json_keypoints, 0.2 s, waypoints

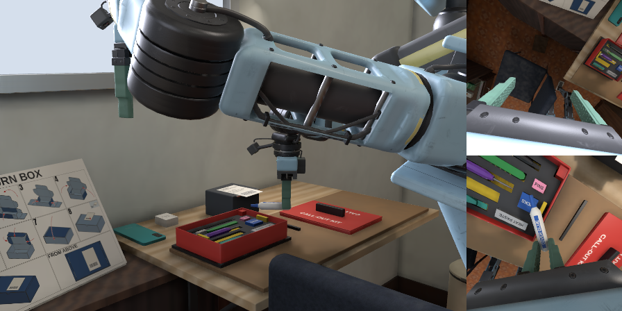R 491 -192 100, 0 -1 -100, 44 -90 1, 17. L 490 296 376, 1 0 -100, 0 -100 0, 110. Base. Camera 3 867 438, 51 -84 -19, -86 -52 -1
{"right": {"points": [491.0, -191.0, 219.9, 483.1, -175.2, 99.8, 499.3, -208.1, 100.0]}, "left": {"points": [489.6, 295.6, 495.7, 490.4, 231.0, 375.4, 490.0, 361.0, 375.9]}, "base": [0.0, 0.0, 0.000]}

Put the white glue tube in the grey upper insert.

{"right": {"points": [503.0, -168.1, 219.2, 493.7, -155.1, 99.1, 512.8, -182.2, 99.3]}, "left": {"points": [490.3, 295.9, 495.6, 490.4, 230.8, 375.6, 490.2, 360.8, 375.5]}, "base": [-0.3, -0.4, 0.000]}
